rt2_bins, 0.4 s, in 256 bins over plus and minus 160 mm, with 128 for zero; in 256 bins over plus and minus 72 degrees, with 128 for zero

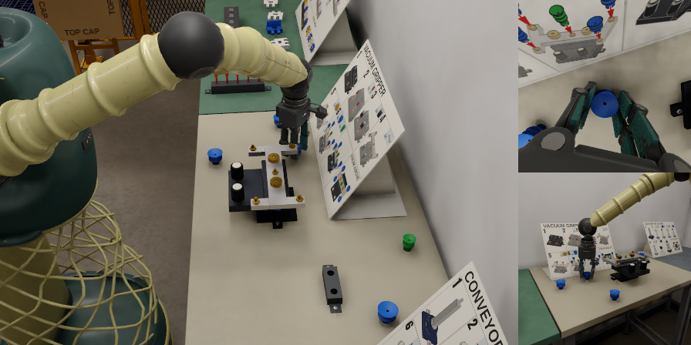R 704 163 34, 0 0 -100, -46 -89 0, 38. Camera 728 -1095 1017, -7 76 -65, 100 7 -3

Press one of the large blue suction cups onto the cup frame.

0 128 128 137 128 128 128 255
